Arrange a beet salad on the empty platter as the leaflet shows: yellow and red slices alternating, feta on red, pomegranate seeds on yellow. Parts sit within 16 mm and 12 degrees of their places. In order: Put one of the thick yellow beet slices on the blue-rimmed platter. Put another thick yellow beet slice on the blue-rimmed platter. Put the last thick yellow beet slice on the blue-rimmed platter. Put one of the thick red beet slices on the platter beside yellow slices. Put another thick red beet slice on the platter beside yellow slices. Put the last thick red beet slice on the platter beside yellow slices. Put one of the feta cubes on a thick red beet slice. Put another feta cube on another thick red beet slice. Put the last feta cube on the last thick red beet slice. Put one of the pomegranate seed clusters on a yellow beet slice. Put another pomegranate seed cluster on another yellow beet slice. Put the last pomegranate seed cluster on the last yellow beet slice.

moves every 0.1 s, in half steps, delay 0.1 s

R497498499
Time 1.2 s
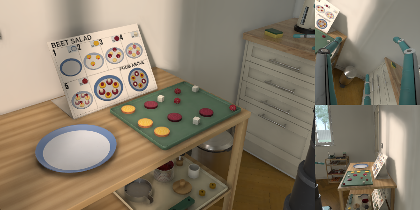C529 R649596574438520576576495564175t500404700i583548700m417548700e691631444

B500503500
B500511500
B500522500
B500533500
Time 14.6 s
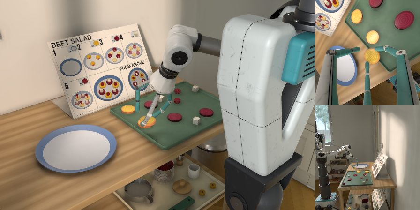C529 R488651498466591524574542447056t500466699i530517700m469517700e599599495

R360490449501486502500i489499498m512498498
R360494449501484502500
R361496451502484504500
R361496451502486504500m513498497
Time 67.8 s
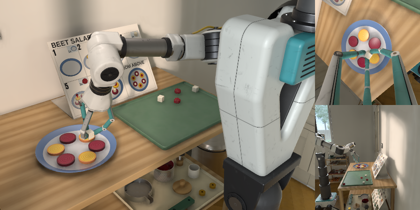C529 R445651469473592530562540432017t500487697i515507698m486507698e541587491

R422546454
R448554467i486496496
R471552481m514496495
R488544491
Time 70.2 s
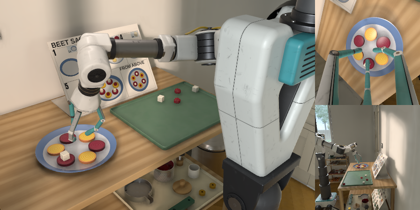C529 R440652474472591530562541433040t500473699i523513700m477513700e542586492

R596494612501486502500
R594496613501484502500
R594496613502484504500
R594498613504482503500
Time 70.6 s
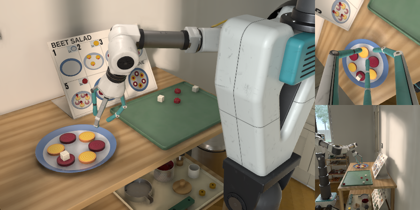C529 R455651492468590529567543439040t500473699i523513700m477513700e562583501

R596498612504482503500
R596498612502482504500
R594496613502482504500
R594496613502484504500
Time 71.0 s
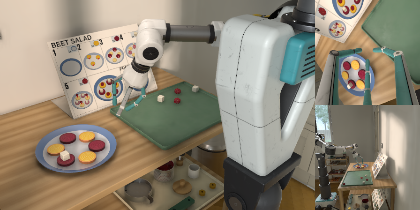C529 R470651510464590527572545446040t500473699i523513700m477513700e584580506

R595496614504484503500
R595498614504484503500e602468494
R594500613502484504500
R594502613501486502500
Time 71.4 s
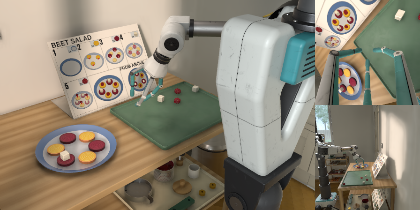C529 R485651529461589524576546454040t500473699i523513700m477513700e602576506

R593506611501488502500
R588510605504490503500
R579516593504492503500
R565520576
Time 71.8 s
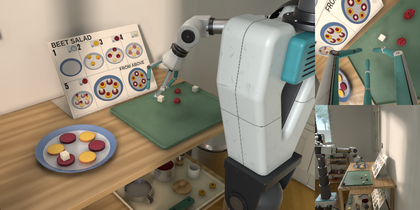C529 R499652546458588521578547459040t500473699i523513700m477513700e613572504

R550522557501496502500
R528514535
hold
R505500504
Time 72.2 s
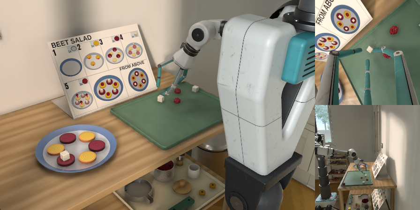C529 R508655557457588521579548462040t500473699i523513700m477513700e618573502

hold
R501498497
hold
R498500496
R490514499500506500500
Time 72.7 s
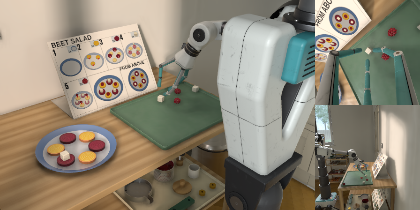C529 R509656558456588521579548462040t500473699i523513700m477513700e618573502

R482530501500512500500
R477540504500514500500
R476542506502512499500
R482536505
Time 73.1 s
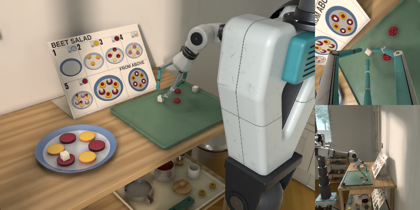C529 R507660559457588523577548458040t500473699i523513700m477513700e615575502

R486528503t500503500i497498500m503498500
R491516500t500508500i492495500m508495500
R493508499t500503500i498499500m502499500
Rt500505499i493496498m507496498
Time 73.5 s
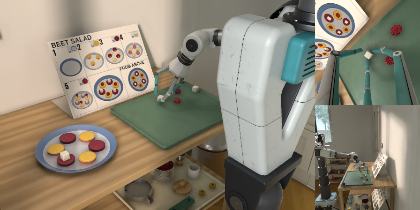C529 R505665560459588524576548456032t500477700i519511700m481511700e611578503

R499500498t500502500i497499500m503498500
R501498497t500504500i496498500m504498500
Rt500504500i501501500m499501500
Rt500501500i497499499m504499499
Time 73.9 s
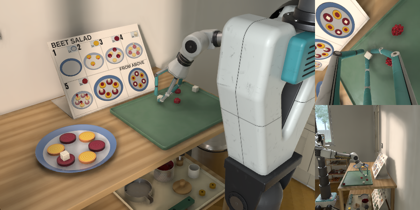C529 R504666560459588525576548456024t500482699i516509700m484509700e611578503

R501496497t500504498i492496497m509495497
R501486497t500507497i486492495m514492495
R500474496t500508497i485493495m515493495
R498456496t500506498
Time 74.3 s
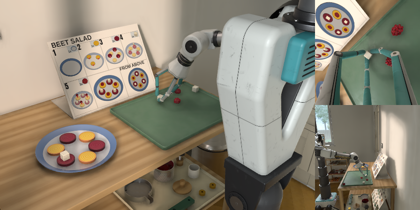C529 R504666560459588525576548456018t500486698i515507699m485506699e611578503

R498448496
R498456496
Rt500503499m514496495
R500486496i485495495
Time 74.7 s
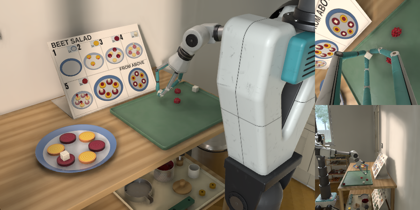C529 R504659560459588525576548456016t500488697i515506699m486505699e612575503

Ri485496495m515496495
hold
Rm515497495
R497494495
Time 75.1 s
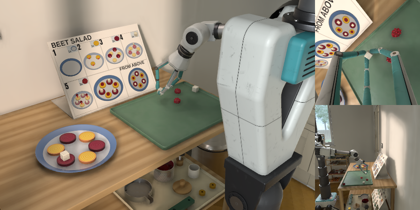C529 R504658560459588525576548456016t500488697i515506699m486505699e612575503

R488482486
R471468473500502500500
R448460451500504500500
R426458431499506498500i484497495
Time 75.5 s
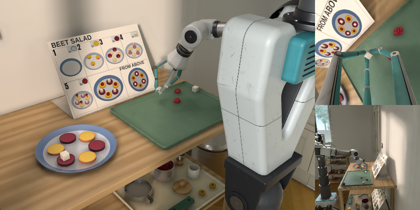C529 R502655558459588525576548456016t500488697i515506699m486505699e612574504

R407464414499510498500e441494517
R395474405499512498500m515497495
R389480399499514498500
R387488398499514498500
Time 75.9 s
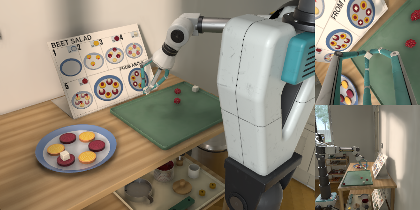C529 R488650546460588526574548452016t500488697i515507699m486505699e604574506

R386492396498514496500m515498495
R386494396499516498500t500502500
R386496394499516498500m516498495
R386496394499518498500m516497495
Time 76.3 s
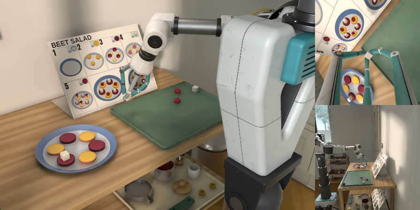C529 R470650530464589528570546445016t500488697i515507699m486506699e587576507

R385496395499518498500
R386496396499518498500
R386498396499516498500i484497495
R387500395499514498500
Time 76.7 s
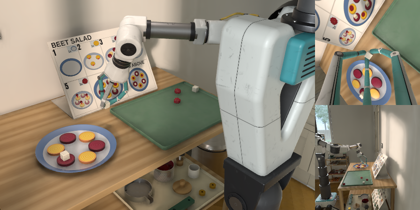C529 R452650514467589531565545439016t500488697i515507699m486506699e566579504

R387504395500514500500m515498495
R391512398500512500500
R400522407500510500500
R414534419500508500500m516498495
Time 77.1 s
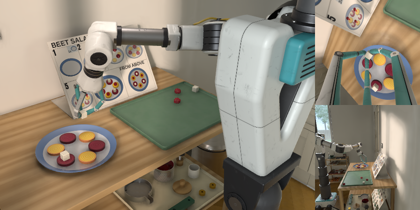C529 R434651499470590533560544434016t500488697i515507699m486506699e545581496

R437546439
R459552459
R478550478i484497495
R491542487t500501500
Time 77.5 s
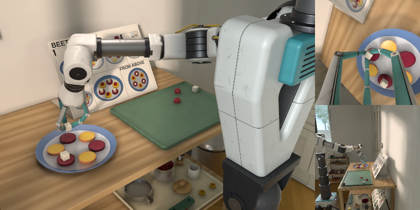C529 R424658490472590533559544432016t500488697i515507699m486506699e532584487

R497530495
R498518496i488498497m512498497
Rt500501500i496499499m504499499
R501504497t500500499i501500500m499500500
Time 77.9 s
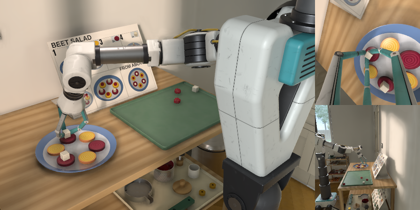C529 R423664489471590533558544432016t500488698i515507699m486506699e531586484

Rt500499500i501501500m499501500
Rt500498500i501501500m499501500
Rt500497500i501502500m499502500
Rt500493500i504504500m496504500
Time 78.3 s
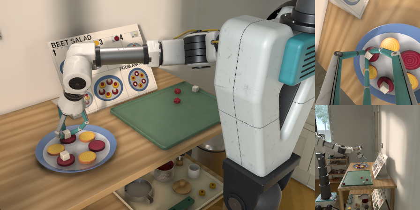C529 R423664489471590533558544432021t500486698i517508699m483507699e531587484

Rt500491501i505504500m495505500
Rt500493501
R498494496t500496501
R501476497t500498501i500501500
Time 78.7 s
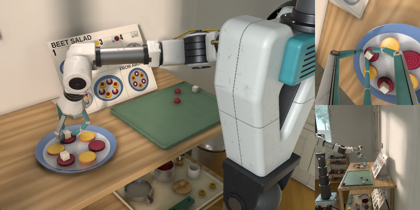C529 R423664489471590533558544432036t500477699i522512699m478512699e531587484

R504454500t500497501i501502500m498501500
R525438516500504500500
R547432536500510500500
R575442557502518499500
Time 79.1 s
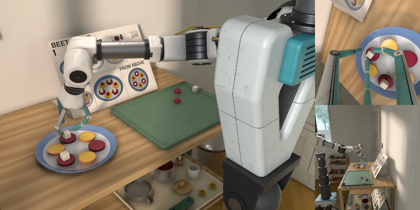C529 R425658490471590534558544431040t500474700i523514699m477513699e532585486

R594456571502524499500
R606472581502530499500
R611480585502534499500
R611488585502536499500
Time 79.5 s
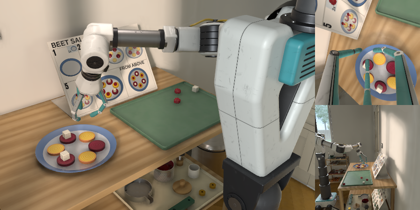C529 R440651502476589538548545425041t500473700i523514699m476513699e543582494

R611494585502540499500e579490536
R611496585502542499500
R611498585502546499500
R611498585502548499500
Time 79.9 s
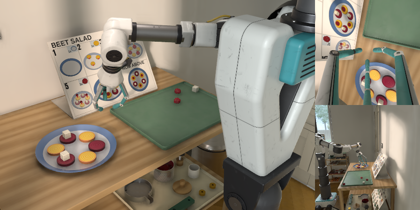C529 R458650516484589543531545416041t500473700i523514699m476513699e556580501

R611498585504548498500
R610498588504550498500
R609498586504550498500
R609498586502550499500
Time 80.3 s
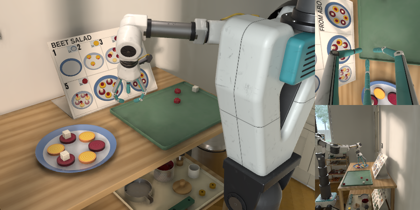C529 R476650531497589546508546412041t500473700i523514699m476513699e567580504

R609496586502550499500
R610496588502550499500
R610496588504548498500
R611498589504548498500
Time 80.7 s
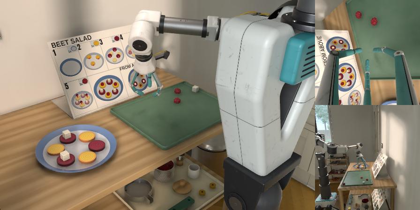C529 R495650545509588546484547413041t500473700i523514699m476513699e576579506

R611498589504546500500
R613498588503544501500
R612500587503540501500
R612502587502538499500
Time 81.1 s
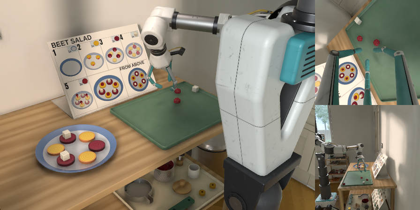C529 R513650559521588543463548420041t500473700i523514699m476513699e584577507

R610506588502534499500
R603510583502530499500
R593514574503524501500
R578520558502518499500
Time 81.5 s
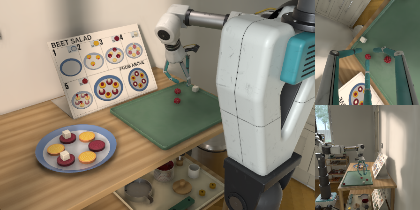C529 R531652573529588539449548429041t500473700i523514699m476513699e590576507

R558520543
R536516524
R517508511
hold
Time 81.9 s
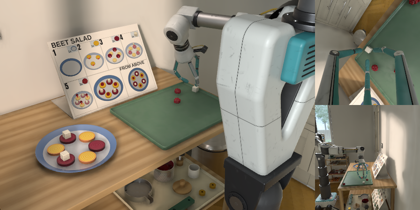C529 R540655580531587537445549432041t500473700i523514699m476513699e593576507

hold
hold
hold
R506512503
R515528510503500501500
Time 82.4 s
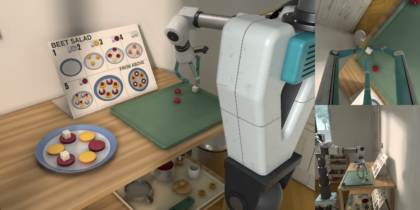C529 R541656580531587538445549432041t500473700i523514699m476513699e593576507

R519540514
R518542515
R514536513
R509528509t500503500i498499500m502499500
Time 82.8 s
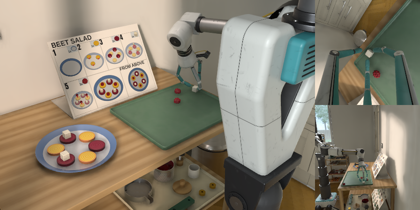C529 R543662583531587538445549433041t500473700i523514699m476513699e594578506

R506516506500500500500t500509500i493496500m507496500
R504508503t500511500i490494500m510495500
Rt500505500i496498500m504498500
Rt500503500i496498500m504498500
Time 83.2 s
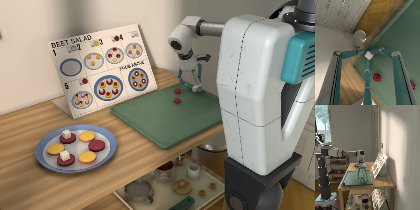C529 R544665584531587538445549433023t500484700i516509699m483509700e593579506

Rt500503499i496498499m505498499
Rt500508497i490495496m510495496
Rt500510496i486493494m514493494
R501494497t500508497
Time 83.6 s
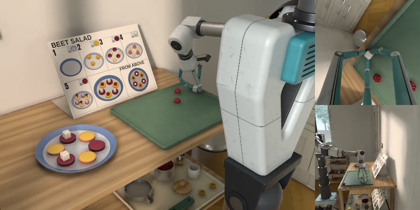C529 R544666585531587538445549433017t500488698i515507699m485507699e593579506

R501484497t500506498i487494496
R501472497m513495496
R500456496
R500448496
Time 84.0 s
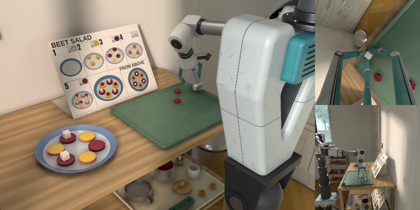C529 R544664585531587538445549433016t500489698i515507699m485507698e593579506

R500456496
hold
hold
hold
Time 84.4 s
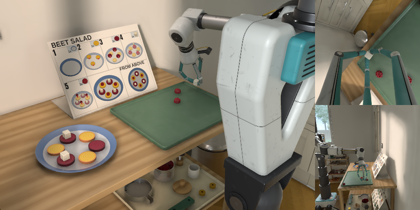C529 R545658584531587538445549433016t500489698i515507699m485507699e595576507

hold
hold
R489482483
R474468469500496500500i486495496m514496496
R454458445500488500500
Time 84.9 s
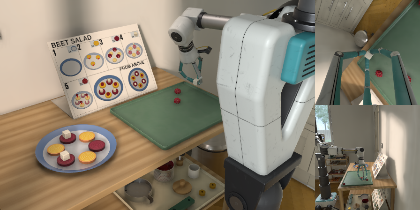C529 R544657584531587538445549433016t500489698i515507699m485507699e595576507

R438458425498482501500
R423466406497474499500i486495495
R411474394497468499500
R407482385497464499500
